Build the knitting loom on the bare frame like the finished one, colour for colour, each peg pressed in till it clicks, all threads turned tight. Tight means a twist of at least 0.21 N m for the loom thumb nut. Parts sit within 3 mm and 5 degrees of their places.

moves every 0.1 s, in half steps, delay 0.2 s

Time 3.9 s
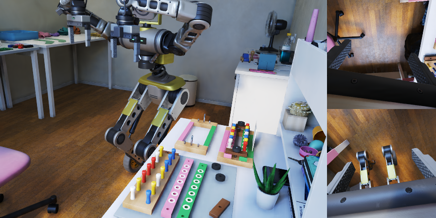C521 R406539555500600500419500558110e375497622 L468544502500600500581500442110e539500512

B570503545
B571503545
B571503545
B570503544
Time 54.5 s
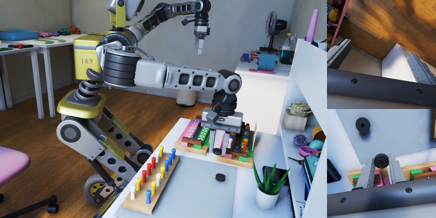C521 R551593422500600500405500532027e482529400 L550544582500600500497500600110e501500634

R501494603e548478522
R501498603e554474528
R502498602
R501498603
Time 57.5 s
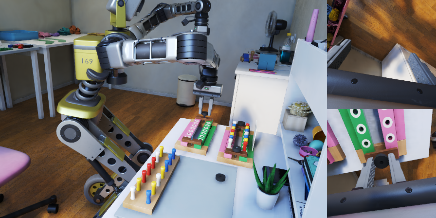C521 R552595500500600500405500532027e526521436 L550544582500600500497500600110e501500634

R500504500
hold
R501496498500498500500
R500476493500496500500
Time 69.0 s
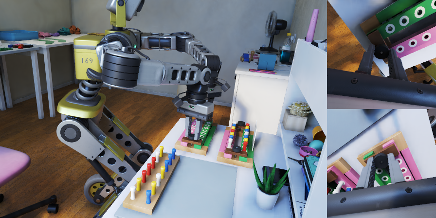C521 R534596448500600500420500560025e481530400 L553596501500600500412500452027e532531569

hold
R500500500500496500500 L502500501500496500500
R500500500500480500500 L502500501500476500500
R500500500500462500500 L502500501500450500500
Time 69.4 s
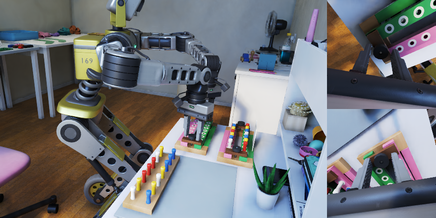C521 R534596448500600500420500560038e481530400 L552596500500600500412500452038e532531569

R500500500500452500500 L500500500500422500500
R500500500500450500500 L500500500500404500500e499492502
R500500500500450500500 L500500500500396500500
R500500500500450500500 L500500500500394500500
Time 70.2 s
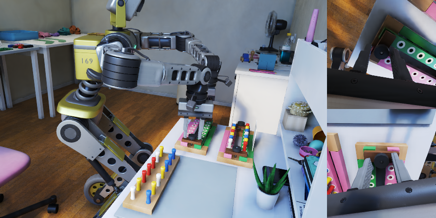C521 R534596448500600500400500503038e481531400 L553597501500600500507500400038e532529569

R500500500500452500500 L500500500500394500500
R500500500500452500500e502496501 L500500500500394500500
R500500500500450500500 L500500500500394500500
R500500500500450500500 L500500500500392500500
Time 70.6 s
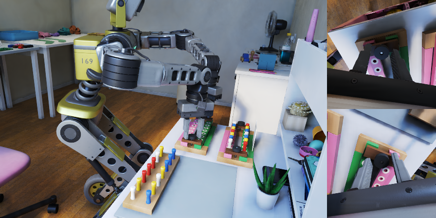C521 R534596448500600500406500466038e481531400 L553596500500600500576500435038e531527568

R500500500500450500500 L500500500500392500500e498490496
R500500500500450500500 L500500500499394502500
R500500500500452500500 L500498500500394500500e498488496
R500500500500452500500 L500500500500394500500
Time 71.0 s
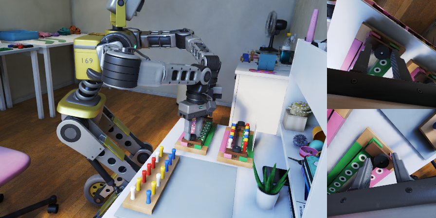C521 R534597448500600500425500434038e481531400 L553597500500600500599500510038e531526568

R500500500500450500500 L500500500500394500500e497486493
R500500500500450500500 L500500500499392502500
R500500500500450500500 L500500500500392500500
R500500500500452500500e502494501 L500500500500394500500e496486495
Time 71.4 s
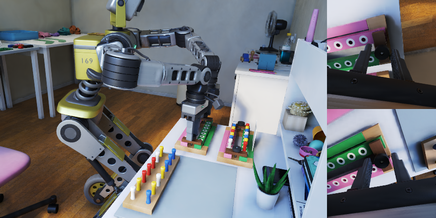C521 R534597448500600500454500411038e481531400 L552597500500600500563500578038e531523567

R500500500500452500500 L500500500500394500500
R500500500500450500500 L500500500500394500500
R500500500500450500500 L500500500500394500500e495482494
R500500500500452500500 L500500500500396500500
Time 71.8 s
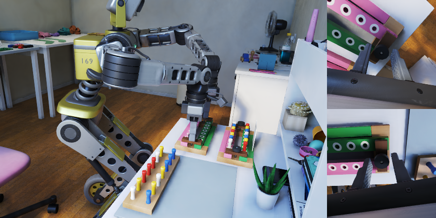C521 R534596448500600500490500401038e482530400 L553596500500600500487500599038e530521566

R500500500500452500500 L500500500500414500500
R500500500500454500500 L500500500500436500500
R500500500500470500500 L500500500500464500500
hold
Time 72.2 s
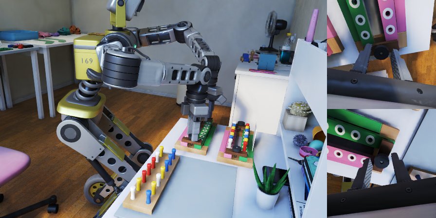C521 R534597448500600500527500404038e482530400 L553597500500600500424500565038e529518564

L500500500
R500500500500502500462 L500500500500500500462
hold
R500500500500500500500
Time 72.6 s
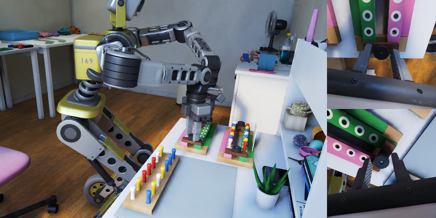C521 R534597448500600500539500408038e482530400 L553597500500600500415500552038e529518564

hold
R500500500500504500500 L500500500500504500500
R500500500500524500500 L500500500500524500500
R500500500500550500500 L500502500500550500500e500502503
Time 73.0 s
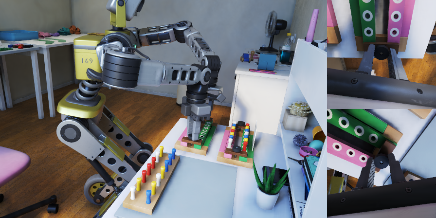C521 R534597448500600500539500408027e482530400 L553597500500600500415500552026e529518564

R500502500500576500500 L500502500500578500500
R500502500500596500500 L500502500500596500500
R500502500500606500500 L500502500500604500500e504516508
R500500500500608500500e499494502 L500502500500608500500
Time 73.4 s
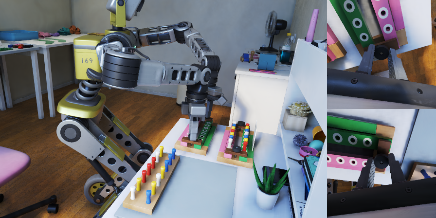C521 R534597448500600500496500400027e482531400 L553597500500600500445500584026e529519565

R500500500500606500500 L500502500500608500500
R500500500500606500500 L500502500500606500500e502510504
R502500501500608500500 L500502500500606500500
R502500501500608500500 L500500500500608500500
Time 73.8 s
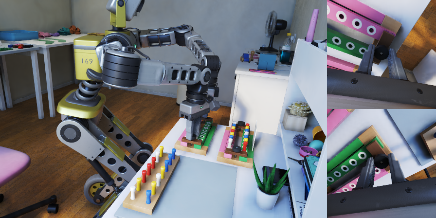C521 R534597448500600500426500433027e481530400 L552597501500600500522500598026e530522566

R502500501500606500500 L501500498500608500500e502512504
R500500500500606500500 L500500497500606500500
R502500501500608500500 L500500497500606500500e502510501
R502500501500608500500 L498500499500608500500
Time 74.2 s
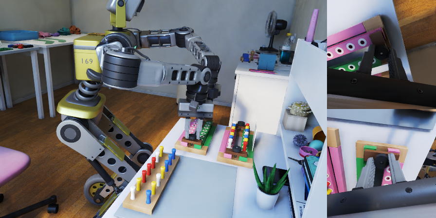C521 R534597448500600500400500507027e481531400 L553597501500600500585500552026e531525567

R502500501500606500500 L498500499500608500500e501504498
R502500501500606500500 L498500499500608500500
R502500501500608500500 L500500497500606500500
R502500501500608500500e500496500 L500500497500606500500e500506500
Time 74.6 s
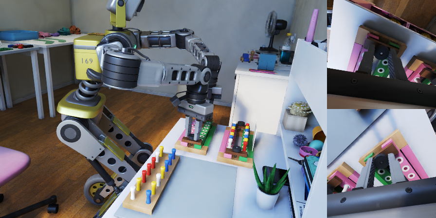C521 R534597448500600500435500576027e481531400 L553597501500600500597500475026e531526568

R502500501501606498500 L498500499500608500500
R502500501500606500500 L498500499500608500500
R502500501500608500500 L498500499500608500500e500506503
R500500500500608500500 L498500499500608500500
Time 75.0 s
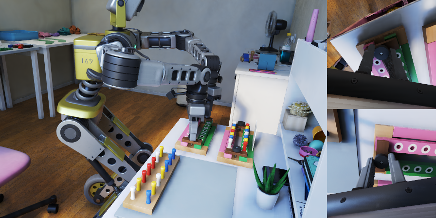C521 R534597448500600500510500600027e481531400 L553597501500600500550500413026e531528568

R500500500500606500500 L498500499500606500500
R500500500500606500500e500496500 L498500499500606500500e500506500
R500500500498608499500 L498500499500608500500
R500500500500604500500 L500500500500604500500e500500500
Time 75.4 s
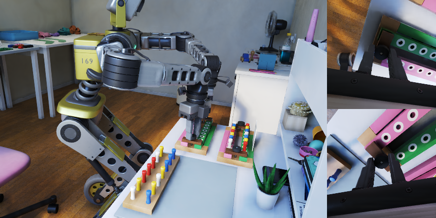C521 R534597448500600500578500562027e482531400 L553597501500600500473500404026e532530569

R500500500500586500500 L500500500500586500500
R500500500500566500500 L500500500500564500500
R500500500500536500500 L500500500500536500500
R500500500500512500500
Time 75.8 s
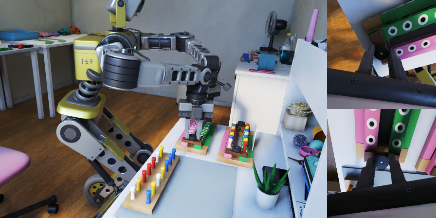C521 R534597448500600500600500497027e481531400 L552597500500600500417500444026e532531569

L500500500500502500500
hold
R500500500500500500511 L500500500500500500512
hold
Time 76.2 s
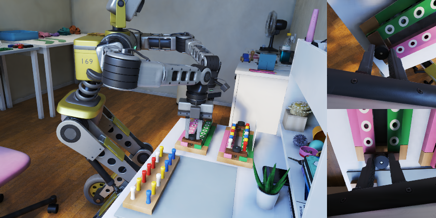C521 R534597448500600500599500487027e481531400 L552597500500600500412500453026e532531569

hold
hold
R500500500500496500500 L500500500500496500500
R500500500500476500500e500494500 L500500500500476500500
R500500500500450500500 L500500500500450500500
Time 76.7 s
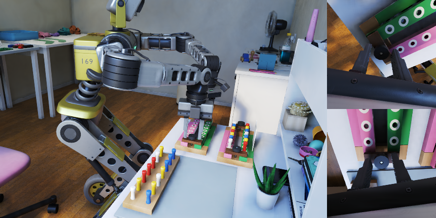C521 R534597448500600500599500487038e481531400 L552597500500600500412500453038e532531569

R500500500500424500500 L500500500500424500500
R500500500500404500500 L500500500500404500500e500494497
R500500500500396500500 L500500500500394500500
R500500500500394500500e499494502 L500500500500394500500
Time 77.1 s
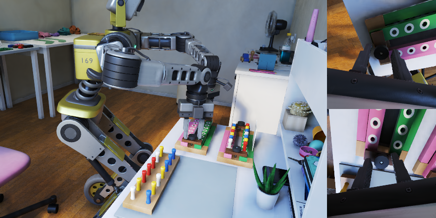C521 R534597448500600500598500521038e482531400 L552597500500600500433500426038e532531569

R500500500500392500500 L500500500500394500500e500494497
R500498500500392500500 L500500500500394500500
R500500500500394500500 L500500500500394500500e498490499
R500502500500394500500 L500500500499392502500
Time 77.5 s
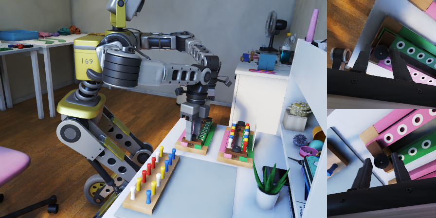C521 R534597448500600500553500585038e482530400 L552597500500600500506500400038e532530569

R500500500500394500500 L500498500500392500500
R500500500500394500500 L500500500500394500500e498490499
R500500500500392500500 L500500500500394500500
R500500500500392500500 L500500500500394500500e499490494
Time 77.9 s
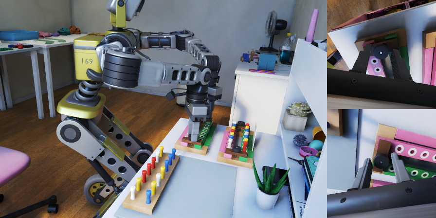C521 R534597448500600500477500597038e482530400 L552597500500600500576500435038e531528568

R500500500500394500500 L500500500500394500500
R500500500500394500500 L500500500500392500500e498488496
R500500500500394500500 L500500500499392502500
R500500500500394500500 L500500500499394502500
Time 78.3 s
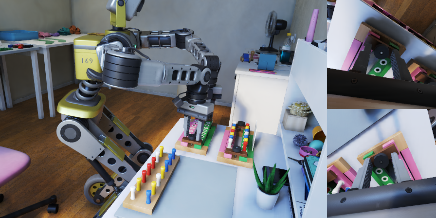C521 R534597448500600500414500551038e482531400 L552597500500600500600500508038e531526568

R500500500500392500500 L502500501500394500500e498488496
R500500500500392500500 L502500501500394500500
R500500500500394500500 L500500500500394500500
R500500500500394500500e502494501 L500500500500394500500e496486495
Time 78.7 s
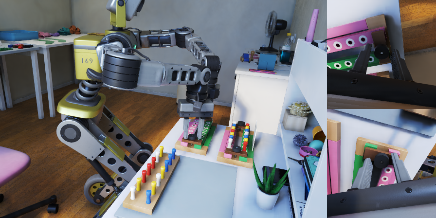C521 R534597448500600500404500474038e481531400 L553597500500600500563500578038e531524567

R500500500500394500500 L498500499500392500500
R500498500500394500500 L500500500500392500500e496484492
R500500500499394502500 L500500500500394500500
R500500500499396502500 L500498500500398500500
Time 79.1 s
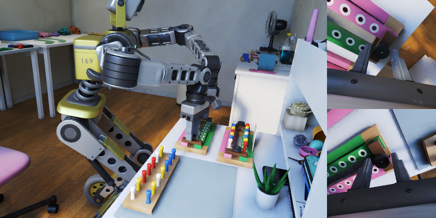C521 R534597448500600500451500413038e481530400 L553597500500600500488500599038e530521566

R500500500500412500500 L500500500500414500500e496488495
R500500500500434500500 L500502500500434500500
R500500500500464500500 L500500500500464500500
hold
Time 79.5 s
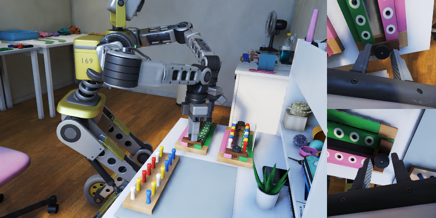C521 R534597448500600500523500403038e482530400 L552597500500600500425500566038e529519565

hold
R500500500500500500463 L500500500500500500462
hold
hold
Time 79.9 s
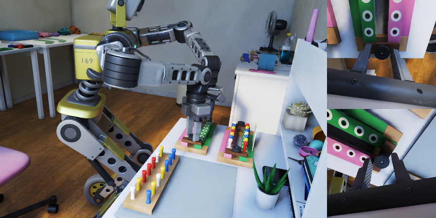C521 R534597448500600500538500408038e482530400 L552597500500600500415500553038e529518564

hold
R500500500500506500500 L500500500500504500500
R500502500500526500500 L500500500500526500500
R500502500500550500500 L500502500500550500500
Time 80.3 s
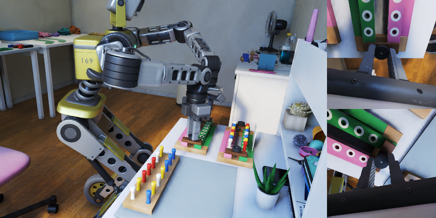C521 R534597448500600500539500408025e482530400 L552597500500600500415500553025e529518564

R500502500500576500500 L500502500500576500500e502508504
R500502500500596500500 L500502500500596500500
R500502500500604500500e499494502 L500502500500606500500
R500502500500606500500 L500502500500606500500e504514505
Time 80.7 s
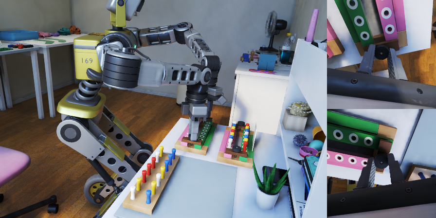C521 R534597448500600500504500400025e482531400 L552597501500600500438500579025e530519565

R500502500500608500500 L500502500500606500500
R500502500500608500500 L501502498499608502500e502510504
R499502502500606500500 L501502498500608500500
R499502502500606500500 L501500498500606500500
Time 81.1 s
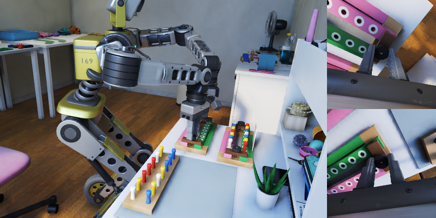C521 R534597448500600500432500427025e482530400 L552597501500600500512500599025e530522566

R499502502500608500500 L501500498500606500500
R502502501500608500500 L501500498500608500500e500506503
R502502501500606500500 L498500499500608500500
R502502501500606500500 L498500499500606500500
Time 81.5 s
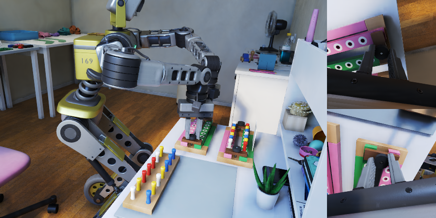C521 R534597447500600500400500498025e481531400 L553597501500600500580500560025e531525567

R502502501500608500500 L498500499499606502500e502508501
R502502501500608500500 L498500499499608502500
R502502501500606500500e502496501 L498500499500608500500
R502500501500606500500 L498500499500608500500
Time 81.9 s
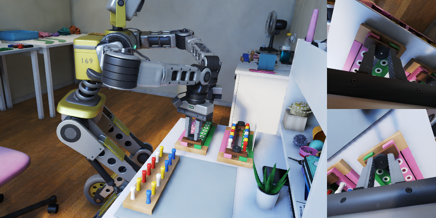C521 R534597448500600500429500570025e481531400 L553597501500600500599500485025e531527568

R502500501500608500500 L498500499500606500500
R502500501500608500500 L498500499500606500500e501506498
R502500501500606500500 L498500499500608500500
R502500501500606500500 L498500499500608500500
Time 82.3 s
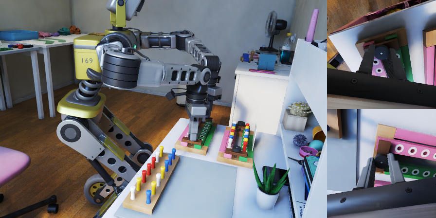C521 R534597448500600500501500600025e481531400 L553597501500600500558500418025e532529568

R502500501500608500500e502494501 L498500499500606500500e500504497
R500500500500608500500 L498500499500606500500
R500500500500606500500 L500500500502608501500
R500500500500602500500 L500500500500604500500e501504498
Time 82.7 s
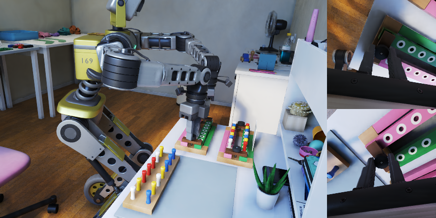C521 R534597448500600500573500569025e481531400 L553597501500600500482500402025e532530569

R500500500500588500500 L500500500500588500500
R500500500500566500500 L500500500500566500500
R500500500500536500500 L500500500500536500500
hold
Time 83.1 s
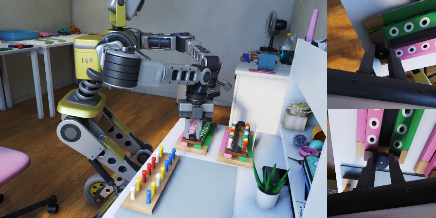C521 R534597448500600500600500502025e482530400 L553597501500600500420500440025e532531569

hold
R500500500500500500513 L500500500500500500513
hold
hold
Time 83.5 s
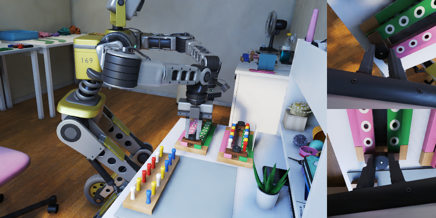C521 R534597448500600500599500486025e482530400 L553597501500600500411500454025e532532569

hold
R500500500500496500500 L500500500500496500500
R500500500500476500500 L500500500500476500500
R500500500500450500500 L500500500500450500500e500492497
